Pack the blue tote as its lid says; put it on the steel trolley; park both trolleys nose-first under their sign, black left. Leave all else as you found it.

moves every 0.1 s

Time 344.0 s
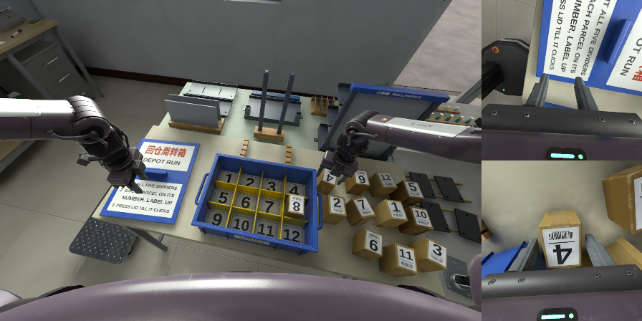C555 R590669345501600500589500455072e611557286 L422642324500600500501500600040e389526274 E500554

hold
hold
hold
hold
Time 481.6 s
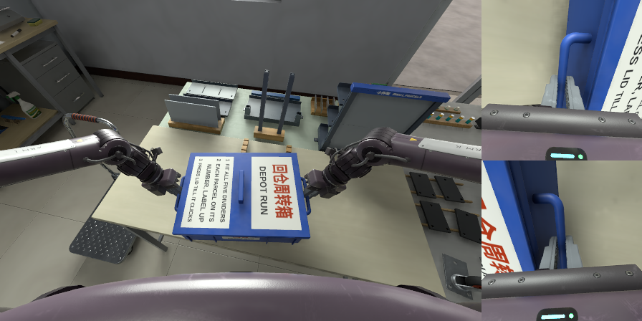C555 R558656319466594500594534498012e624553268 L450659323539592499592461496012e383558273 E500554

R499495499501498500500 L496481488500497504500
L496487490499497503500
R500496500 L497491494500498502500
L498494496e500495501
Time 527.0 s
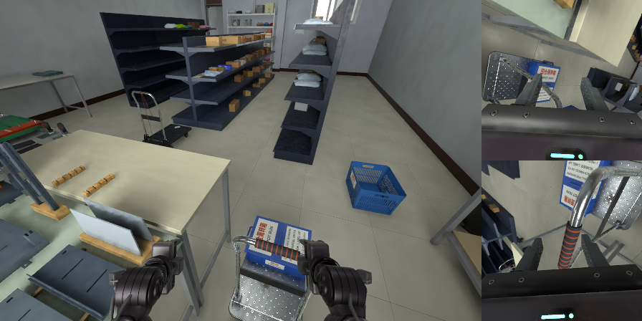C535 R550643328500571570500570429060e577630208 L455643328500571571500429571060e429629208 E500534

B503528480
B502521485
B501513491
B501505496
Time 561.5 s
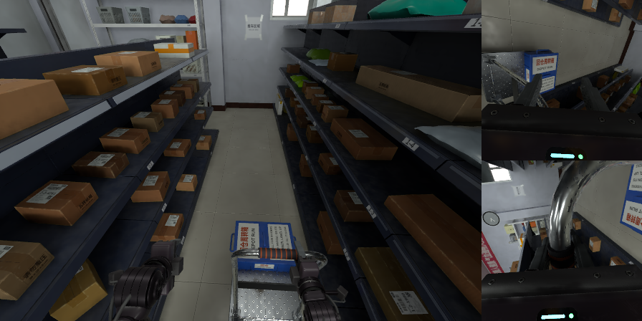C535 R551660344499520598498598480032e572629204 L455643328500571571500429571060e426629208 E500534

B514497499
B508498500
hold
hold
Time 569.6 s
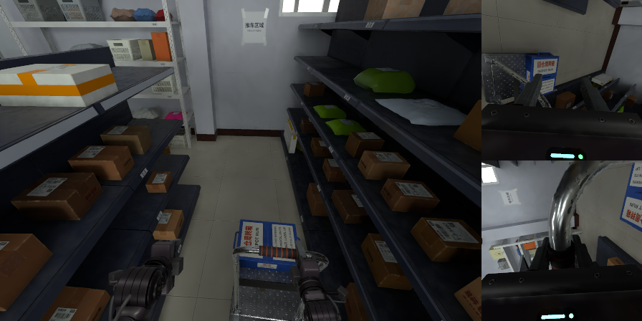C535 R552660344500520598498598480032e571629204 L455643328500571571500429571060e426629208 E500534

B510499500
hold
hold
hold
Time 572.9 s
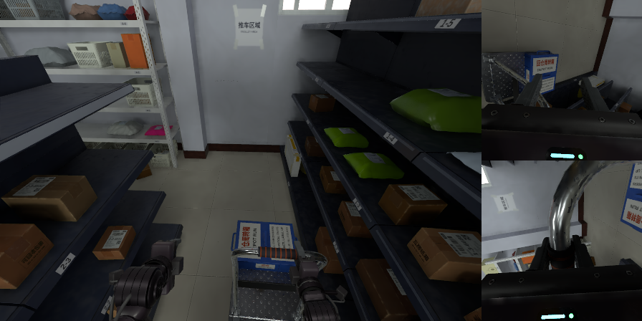C535 R551660344499519598498598481032e572629204 L455643328500571571500429571060e426629208 E500534

B552494500
B547494499
B543495499
B539496499
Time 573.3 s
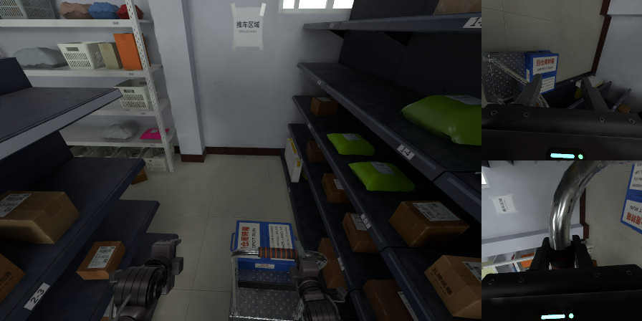C535 R551660344499519598498598481032e572629204 L455643328500571571500429571060e426629208 E500534

B535496500
B530497500
B524497500
B518498499
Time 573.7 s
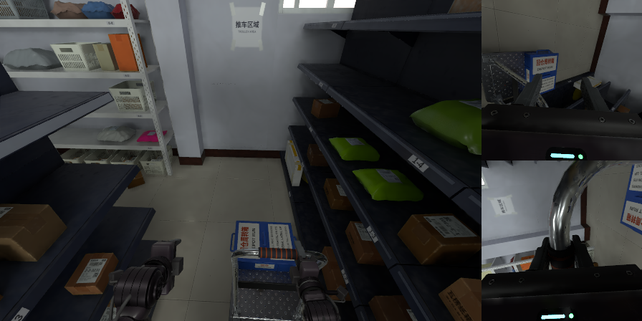C535 R551660344499519598498598481032e572629204 L455643328500571571500429571060e426628207 E500534

B512499500
B507499500
hold
hold
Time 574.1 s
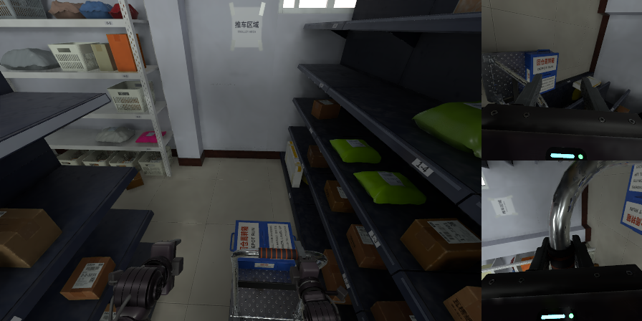C535 R551660344499519598499598481032e572629204 L455643328500570571500429570060e426628208 E500534

hold
hold
hold
R500500500500500500500 B501500500
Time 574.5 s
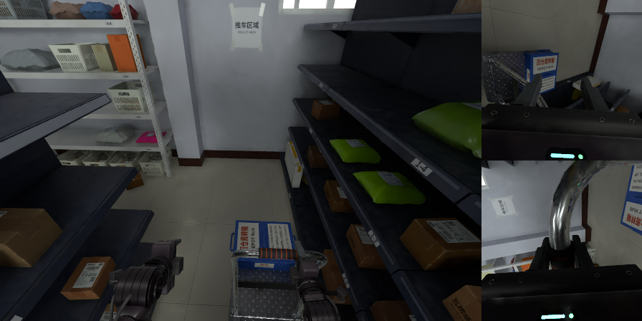C535 R551660344500519598499598481032e571629205 L455643328500570571500429570060e426629208 E500534

B505500500
B512500500
B520500499
B526501499
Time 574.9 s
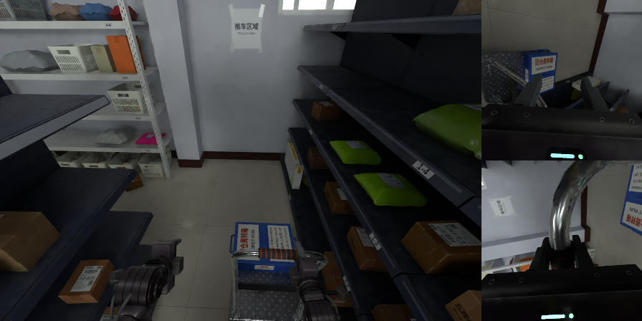C535 R551660344499520598499598480032e571629206 L455642329500570571500429570060e426629210 E500534

B532501499
B537501499
B542500499
B547501499
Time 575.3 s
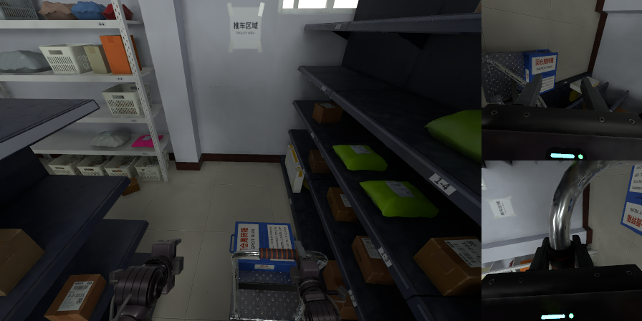C535 R552660345499519598499598481032e572629205 L455642329500570571500429570060e426629209 E500534

B551501498
B554501498
B558501498
B560501498
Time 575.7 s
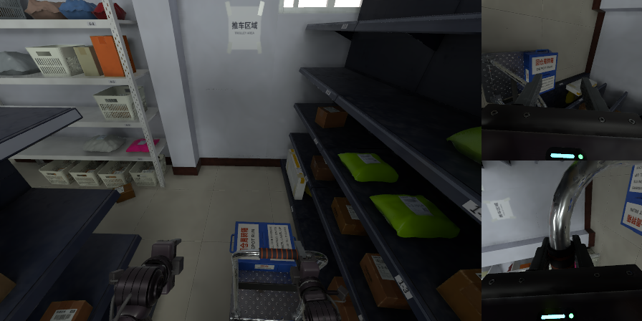C535 R552660345499519598499598481032e572629205 L455642329500570571500429570060e426629209 E500534

B562501497
R498500500 B562501497
B562501497
B562501497
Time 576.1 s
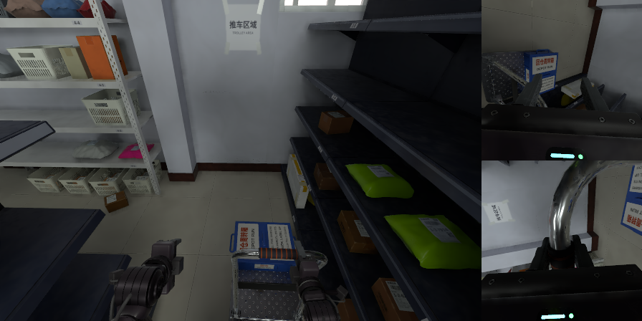C535 R551660344500519598499598481032e571629205 L455643329500570571500429570060e426629209 E500534

B561500498
B559500498
B557501497
B553501497
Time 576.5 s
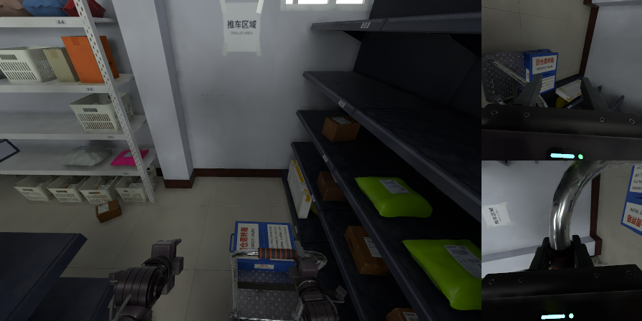C535 R551660344500519598499598481032e571629205 L455643328500570571500429570060e426629208 E500534

B549501498
B545500498
B540500498
B535500498
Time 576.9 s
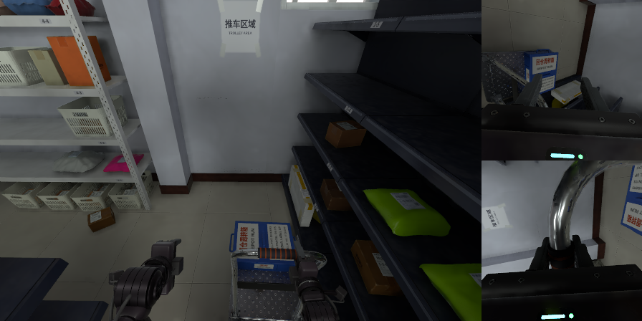C535 R551660344500519598499598481032e571629204 L455643328500571571500429571060e426629208 E500534

B529501499
B522501499
B516500499
B510500500
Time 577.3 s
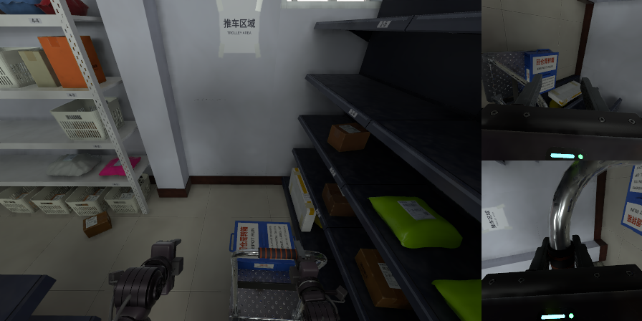C535 R551660344500519598499598481032e572629204 L455643328500571571500429571060e426628208 E500534

hold
hold
hold
hold
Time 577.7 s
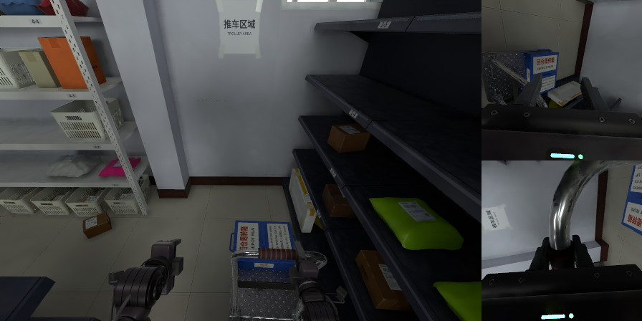C535 R551660344500518598499598482032e571629205 L455642328500570571500429570060e426629209 E500534

hold
R500500500500500500500
B505500500
B512501499
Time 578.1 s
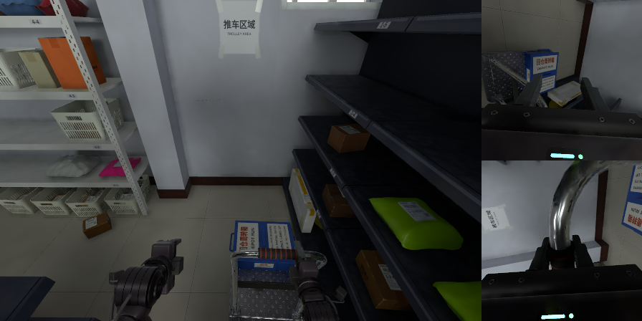C535 R551660345500518598499598482032e571629206 L455642329500570571500429570060e426629209 E500534

B520502498
B528502497
B536502497
B542503497
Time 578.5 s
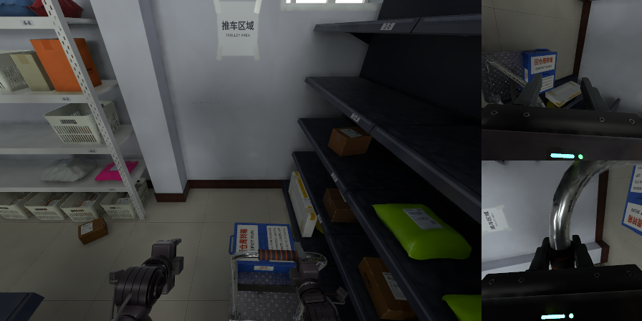C535 R551660344499518598499598482032e572629206 L455642329500570571500429570060e426629210 E500534

B547504497
B552504496
B555504495
B558504495
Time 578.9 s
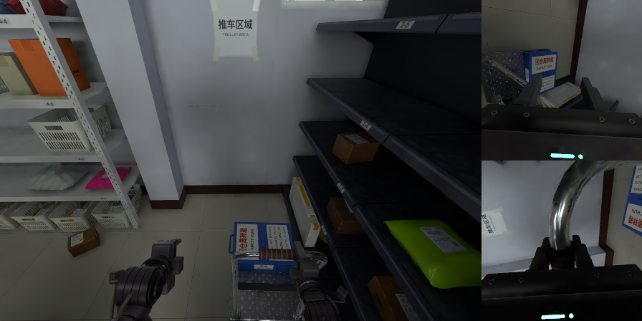C535 R551660344499518598499598482032e572629205 L455643329500570571500429570060e426629209 E500534

B560504495
B561504494
B560504494
B560504495
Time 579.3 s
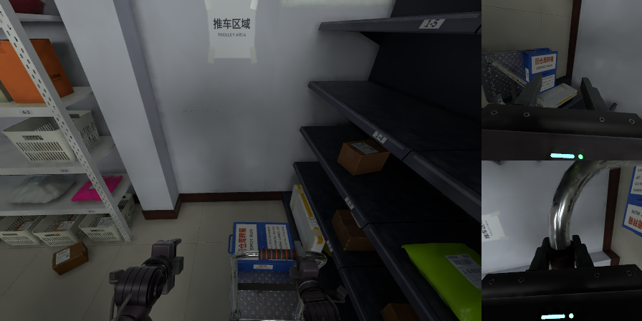C535 R551660344499518598499598482032e572629205 L455643328500571571500429571060e426629209 E500534

B557504495
B554504495
B549503495
B545503496
